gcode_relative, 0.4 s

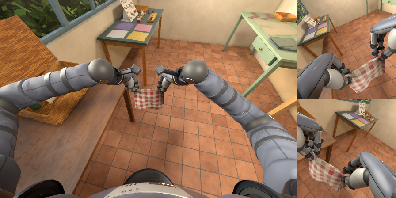R 496 -56 292, -4 29 -96, 99 13 0, 0, tips 14 38 124, 21 51 126, 4 53 125, -12 47 121, -27 69 109. L 496 58 293, -4 -28 -96, -99 15 0, 1, tips 15 -36 125, 21 -50 126, 4 -54 125, -12 -47 121, -27 -49 109. Base. Head 0 52. Camera 126 -1 694, 62 0 -79, 0 -100 0

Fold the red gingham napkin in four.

T1 G91 G1 X0.1 Y0.4 Z-0.1
T2 G91 G1 X0.0 Y0.0 Z0.0 A0.0 B0.0 C0.0 S0.0
M100 (base) 0.0 0.0 -8.4
